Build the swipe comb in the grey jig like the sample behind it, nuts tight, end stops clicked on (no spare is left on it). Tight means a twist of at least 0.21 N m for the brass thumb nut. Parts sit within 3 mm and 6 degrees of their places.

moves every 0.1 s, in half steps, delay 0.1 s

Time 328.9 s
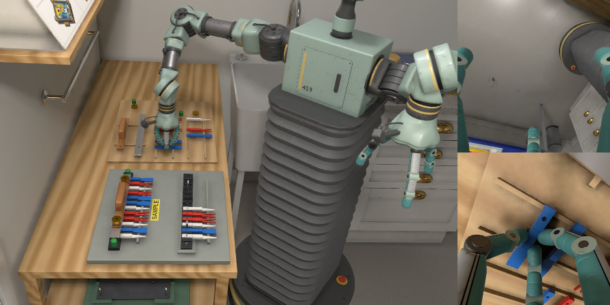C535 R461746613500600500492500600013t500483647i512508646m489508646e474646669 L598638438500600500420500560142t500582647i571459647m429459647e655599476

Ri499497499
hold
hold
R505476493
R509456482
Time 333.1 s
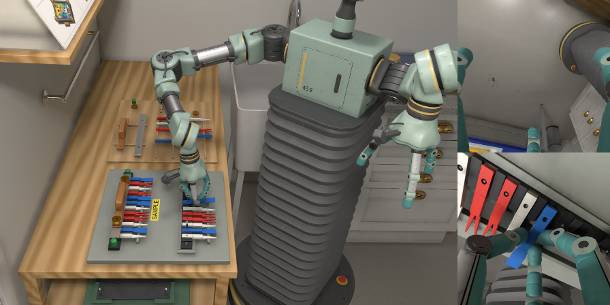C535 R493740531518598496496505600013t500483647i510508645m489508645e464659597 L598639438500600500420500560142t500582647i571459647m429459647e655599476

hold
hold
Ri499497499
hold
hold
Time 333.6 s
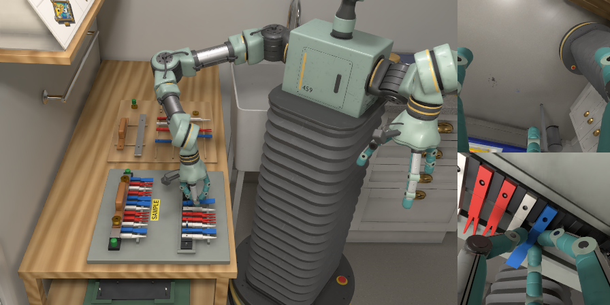C535 R493741531518598496496505600013t500483647i510508645m489508645e464660597 L598639438500600500420500560142t500582647i571459647m429459647e655599476

Rt500503499i499498499m501499499
Rt500501500i499500500m500499500
Rt500498500i501501500m499501500
Rt500497500i503501500m497501500
Rt500497500i503501500m497501500
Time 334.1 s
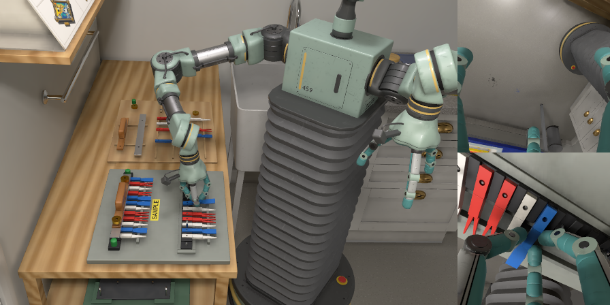C535 R493741531518598496496505600015t500482647i511509645m488508646e464660597 L598639438500600500420500560142t500582647i571459647m429459647e655599476

Rt500498500
hold
Rt500498500
R501486504
R499466506t500498500
R496452515
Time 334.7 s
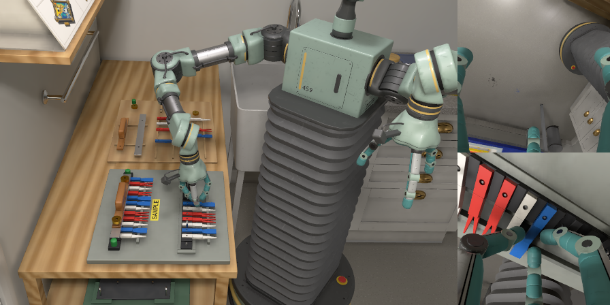C535 R493740531518598496496505600020t500479647i514510645m486509646e464660597 L598639438500600500420500560142t500582647i571459647m429459647e655599476

R494452523t500501500i502501500m498501500
R488462538500500502500i503501501m497501501
R484476553i503500501
R477486569503500504500
R473492583503500504500i502500500
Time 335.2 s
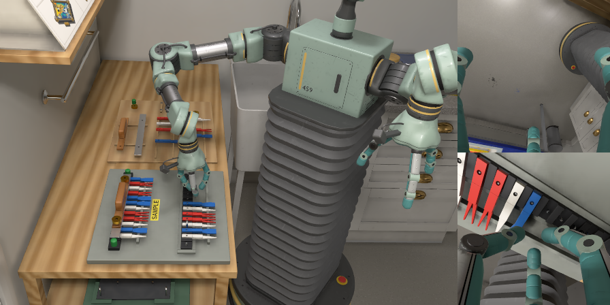C535 R491733536517599496496505600023t500480647i516510646m483510646e462655603 L598639438500600500420500560142t500582647i571459647m429459647e655599476

R471496584i501500500
R476496575501498504500
R478498566501498504500
R479498568501498504500
R471500584501500506500
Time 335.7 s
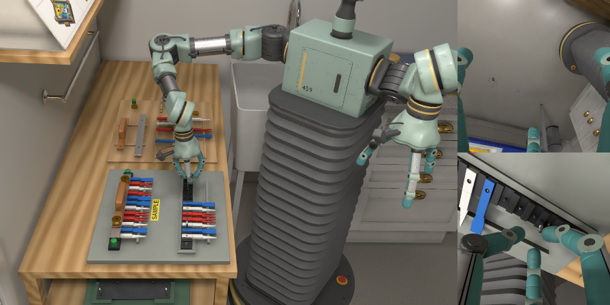C535 R486733551514599497495504600024t500480647i517510646m483510647e460653616 L598638438500600500420500560142t500582647i571459647m429459647e655599476

R462502605501500506500
R458504626501500508500
R454506639503498508500
R453506645503498508500
R451508646503498508500
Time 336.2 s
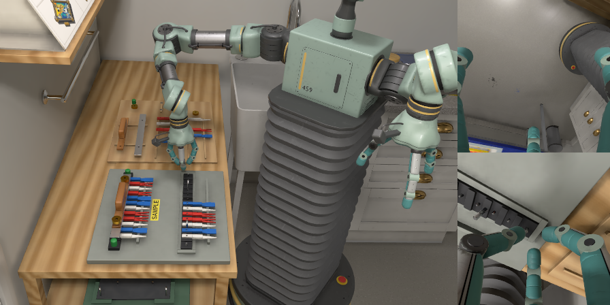C535 R479734571510599498495503600024t500480647i517510646m483510647e461651636 L598639438500600500420500560142t500582647i571459647m429459647e655599476

R451510646501498508500
R453510645501498508500
R450510644502498510500
R453508645504500510500
R452510642503500508500
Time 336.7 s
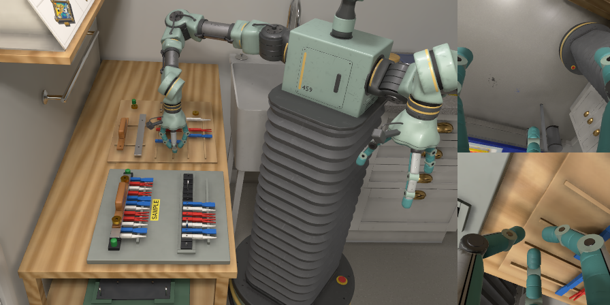C535 R469736599505600499493502600024t500480647i517510646m483510647e469647661 L598638438500600500420500560142t500582647i571459647m429459647e655599476

R455510635503500508500
R462516616e550486569 Le494500499
R473522585501498506500
R482522554
R492516528
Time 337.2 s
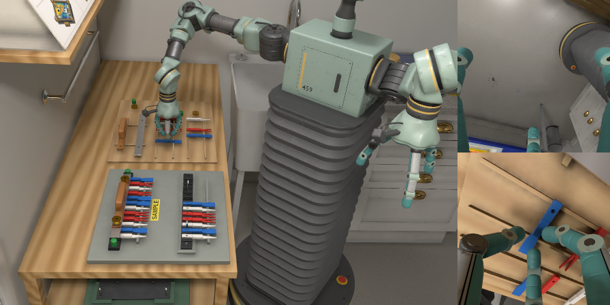C535 R461739621501600500493500600024t500480647i517510646m483510647e480643677 L598638438500600500420500560142t500582647i571459647m429459647e655599476

hold
hold
hold
hold
R502508500
R502518500
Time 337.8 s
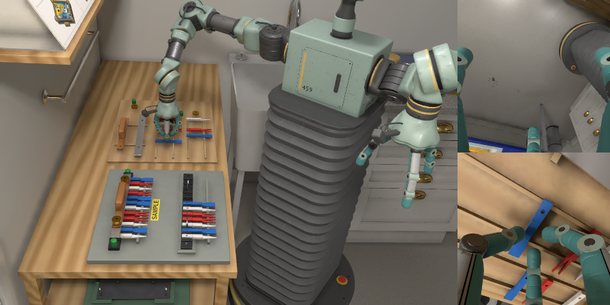C535 R460741624500600500492500600024t500480647i517510646m483510647e481643679 L598638438500600500420500560142t500582647i571459647m429459647e655599476

R502524500
R502522500
R502516500
R502510500
R502506502
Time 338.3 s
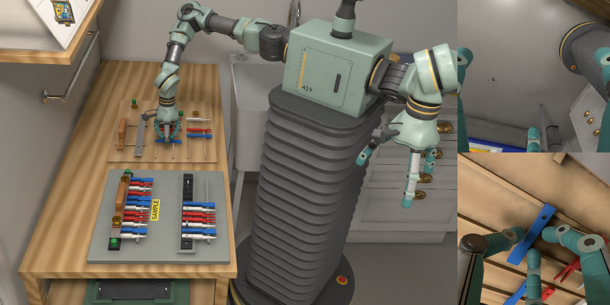C535 R460745623500600500492500600024t500480647i517510646m483510647e479644677 L598639438500600500420500560142t500582647i571459647m429459647e655599476

hold
hold
Rm499500500
Rt500505500i497498500m504497500
hold
Rt500505500i497498500
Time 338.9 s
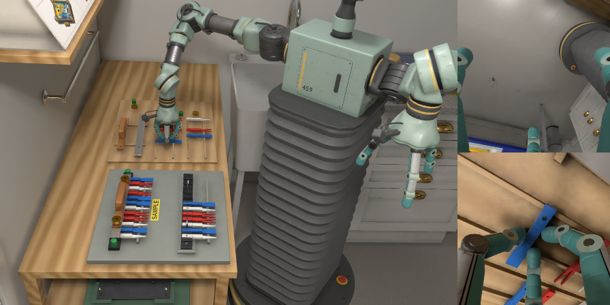C535 R460746623500600500492500600020t500482647i516509646m485509647e479644676 L598638438500600500420500560142t500582647i571459647m429459647e655599476

Rt500500499i496498500m505497500
Rt500500499m500500499
Ri496497500
Ri496497500m499500500
Ri498498500
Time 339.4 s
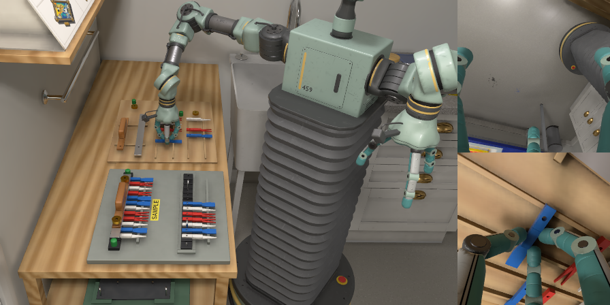C535 R460746623500600500492500600017t500482647i512508647m486508646e479644676 L598638438500600500420500560142t500582647i571459647m429459647e655599476

Rt500504498i496497497m504497498
Rt500505498i495496496m506496497
Rt500506498
Ri497497498m503498499
Rt500505498i499497499m500498499
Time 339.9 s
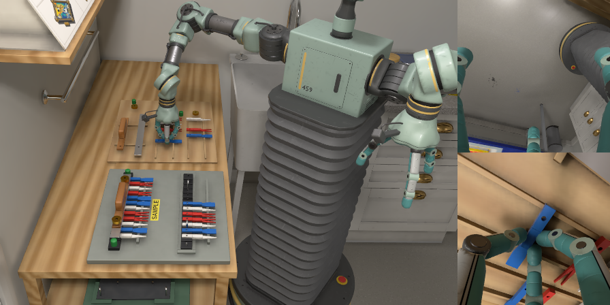C535 R460746623500600500492500600012t500483647i509507645m490507645e479644676 L598638438500600500420500560142t500582647i571459647m429459647e655599476

Ri499496499
hold
hold
R505478495
R508460485t500505498m500497500
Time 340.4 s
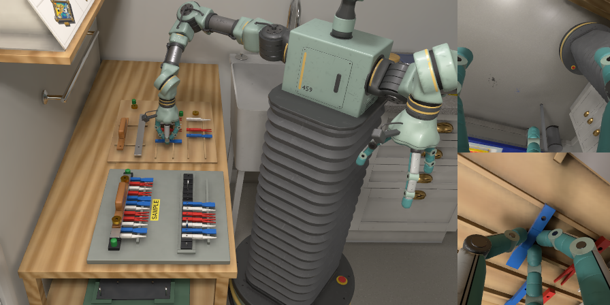C535 R460746623500600500492500600012t500483647i509507645m489507645e479644676 L598638438500600500420500560142t500582647i571459647m429459647e655599476

R517448457500502498500
R529450428501502496500
R540458398501502494500
R547468379501500492500i500495499m500497499
R551472366501500492500
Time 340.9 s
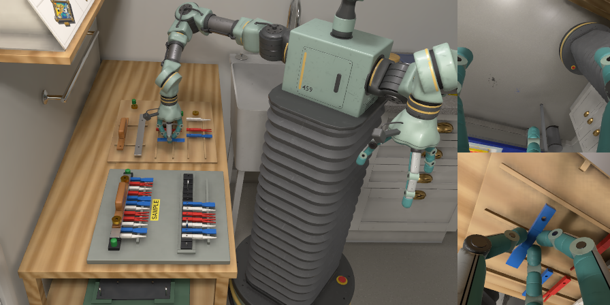C535 R464738613502600500493500600012t500483647i509507645m489507646e477644674 L598638438500600500420500560142t500582647i571459647m429459647e655599476

R553476364501500492500
R555476363501502492500e441518374
R555476363500502490500e446512367
R555476363500502490500
R555476363500502490500
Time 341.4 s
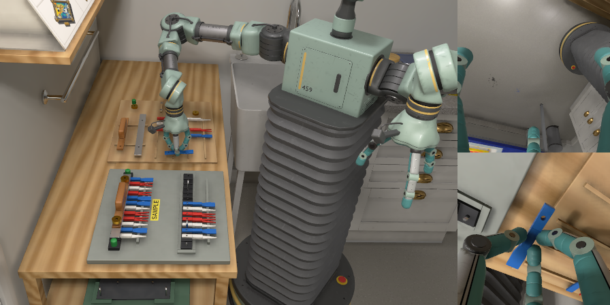C535 R474734587508600501494500600012t500482647i510506646m489507645e466648653 L598639438500600500420500560142t500582647i571459647m429459647e655598476

R554478361499502492500
R555482363499500492500
R550486372499500492500
R546488385499500492500
R538492409
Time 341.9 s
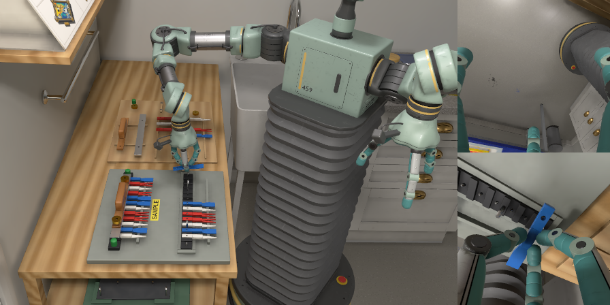C535 R484731561514599501494500600012t500482647i510506646m489507645e460650628 L598639438500600500420500560142t500582647i571459647m429459647e655598476

R529494428499502496500
R527498439499502496500
R527498439
R527502431499500496500
R529506428499500496500
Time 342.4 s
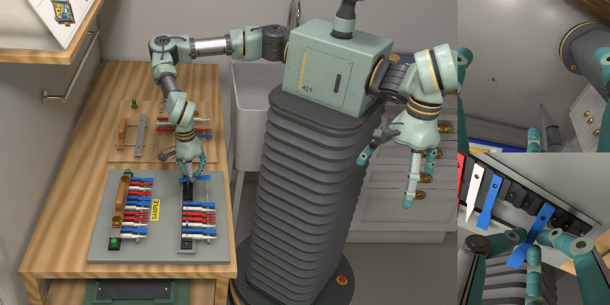C535 R489731546517599501495500600012t500482647i510506646m489507645e460652612 L598638438500600500420500560142t500582647i571459647m429459647e655598476

R523516442499500496500
R518524461499500496500
R509534480
R505538493
R502532500
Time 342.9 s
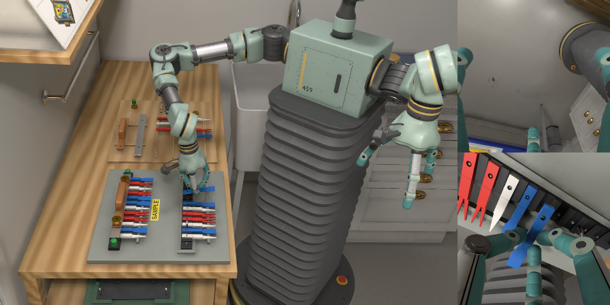C535 R493735537519598501495500600012t500482647i510506646m489507645e462655601 L598639438500600500420500560142t500582647i571459647m429459647e655598476

hold
hold
hold
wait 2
R503500504496504501500
R503504506492508501500
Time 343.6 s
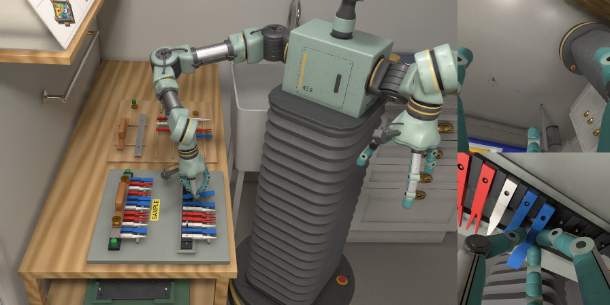C535 R493738536519598501495500600012t500482647i510506646m489507645e463658601 L598639438500600500420500560142t500582647i571459647m429459647e655598476

R503506506
R501506506494506501500
R501506504
R500506502
R502506502
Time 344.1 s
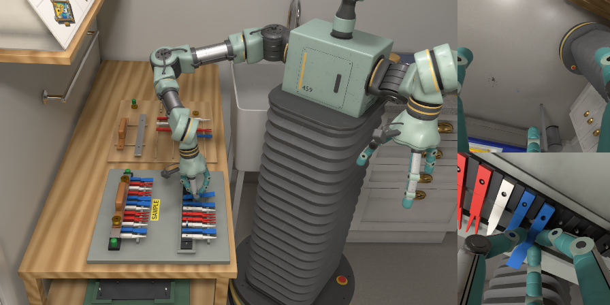C535 R493740537518598497499504600012t500482647i510506646m489507645e462659603 L598639438500600500420500560142t500582647i571459647m429459647e655598476

R502506502
hold
hold
hold
R500498502
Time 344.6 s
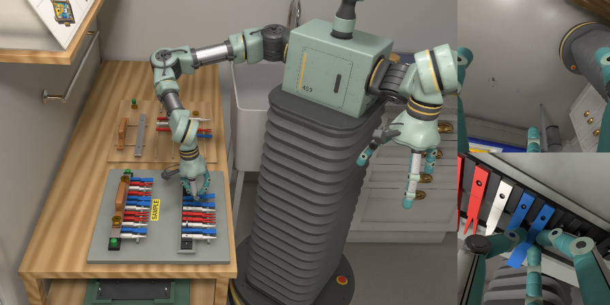C535 R493741537518598496499504600012t500482647i510506646m489507645e463660603 L598639438500600500420500560142t500582647i571459647m429459647e655598476

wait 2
Rt500503499i500498500m500498500
Rt500499500i500499500m501500500
Rt500499500i501501500m499501500
Rt500498500i503501500m497501500
Rt500497500i504502500m496502500
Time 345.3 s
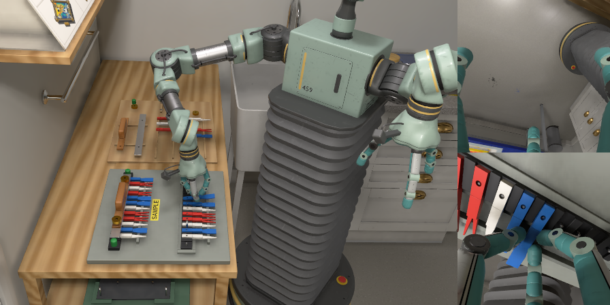C535 R493741537518598496499504600014t500481647i510507646m489508645e463660603 L598639438500600500420500560142t500582647i571459647m429459647e655598476

Ri503501500
Rt500498500
Rt500498500
R500486502t500498500
R500468502t500498500
R501454506500502500500
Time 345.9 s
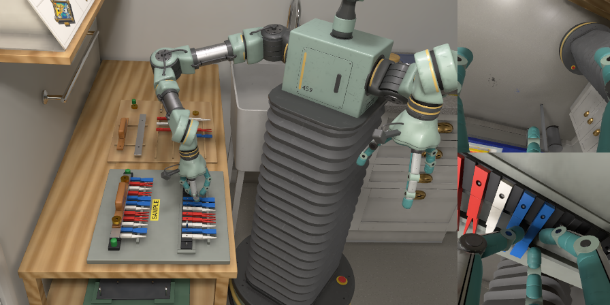C535 R493740537518598496499504600021t500478646i513508646m485509645e463660603 L598639438500600500420500560142t500582647i571459647m429459647e655598476

R502452512500504502500t500501500i503502500m499500500e493470507
R500462526502510502500t500502500i504502501m498500501e493474517
R500474549503514504500m498501501
R498486565502518502500m498501501
R498492573502518502500
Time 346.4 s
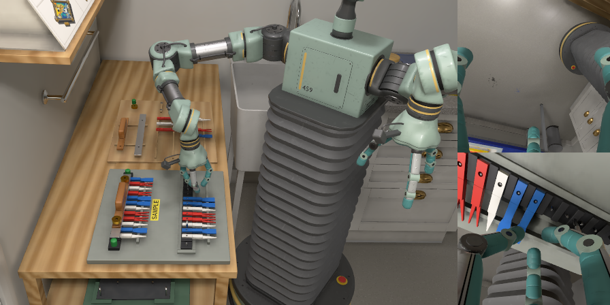C535 R493733541517598496504503600024t500479646i517510647m484510646e461655606 L598639438500600500420500560142t500582647i571459647m429459647e655598476

R499496571502518502500
R498496565503516504500
R499498571503518504500
R498500587503524504500
R498502612505530503500
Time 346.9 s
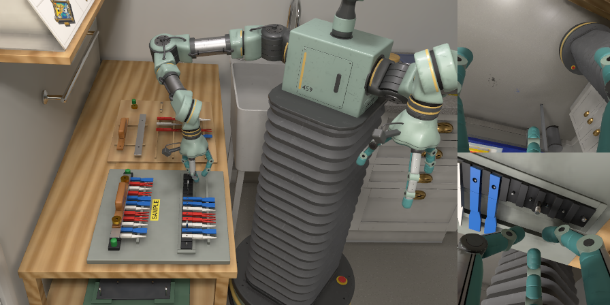C535 R492733554515599496516502599024t500479646i517510647m483510646e460654618 L598639438500600500420500560142t500582647i571459647m429459647e655598476

R497502632505534505500
R495502645505536505500
R496504651505538505500
R496506653505540505500
R496506653505540507500
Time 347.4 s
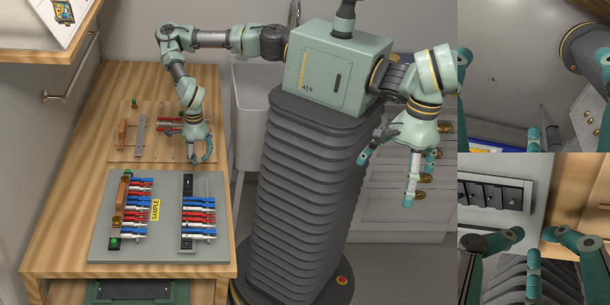C535 R491734579511599495538500593024t500479646i517510647m483510646e463653642 L598638438500600500420500560142t500582647i571459647m429459647e655598476

R496506651505540507500
R496506651505540507500
R496506651507540505500
R496506653507540505500e581448623
R498506652505538505500e590446615
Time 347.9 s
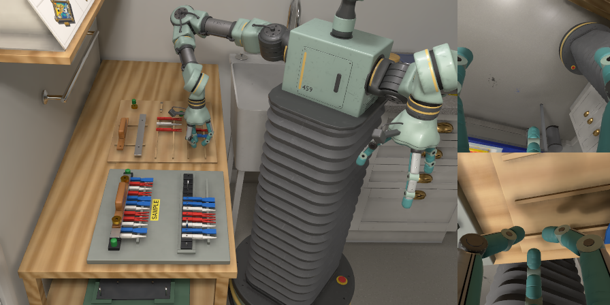C535 R490736607506600497561499579024t500479646i517510647m483510646e474646669 L598638438500600500420500560142t500582647i571459647m429459647e655598476

R498508652505540507500e597448608
R497508646505538507500
R496508638505536507500
R497514618505530505500
R500520589
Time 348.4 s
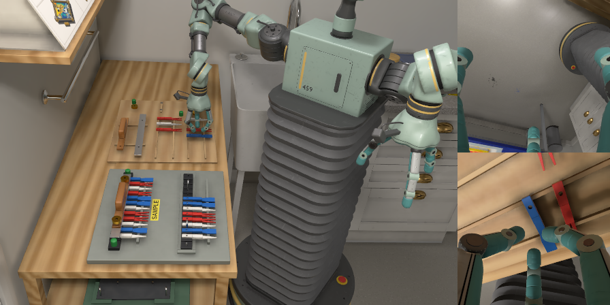C535 R489738635501600499579500562024t500479646i517510647m483510646e492635689 L598638438500600500420500560142t500582647i571459647m429459647e655598476

R501522555502512502500
R501516528
hold
hold
hold
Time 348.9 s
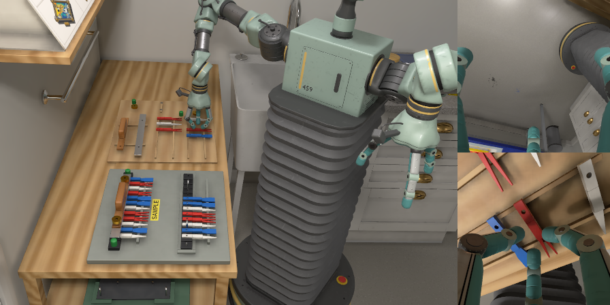C535 R489741644500600500583500556024t500479646i517510647m483510646e498632693 L598639438500600500420500560142t500582647i571459647m429459647e655599476

hold
R502508500
R502518500
R502524500
R500522500
R500518500
R500512500
